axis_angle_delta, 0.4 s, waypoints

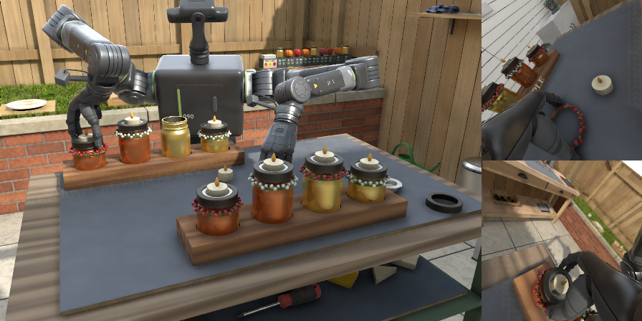R 497 -249 977, -1 -1 -100, -64 -77 1, 73, tips 15 1 124, 24 89 125, 6 89 125, -10 43 56, -22 42 51. L 530 202 882, 2 -1 -100, -92 39 -2, 96, tips 15 13 123, 24 -106 124, 6 -106 125, -10 -40 67, -21 -39 60. Base. Camera 1468 107 1290, -93 2 -36, 2 100 0

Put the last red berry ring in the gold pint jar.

right position: 0.0 0.0 0.0; rotation: 0.00 0.00 1.00 35.2; gripper: 8.7; thumb: 0.0 -0.5 0.0; index: 0.0 0.9 0.0; middle: 0.0 0.9 0.0; ring: 0.0 -0.2 0.7; little: 0.1 -0.2 0.6
left position: 0.0 0.1 -0.1; rotation: 0.16 0.95 0.28 0.3; thumb: 0.0 0.0 0.0; index: -0.1 0.0 0.0; middle: 0.0 0.2 0.1; ring: 0.0 0.0 0.0; little: -0.1 0.0 0.1
base: 0.0 0.0 0.0
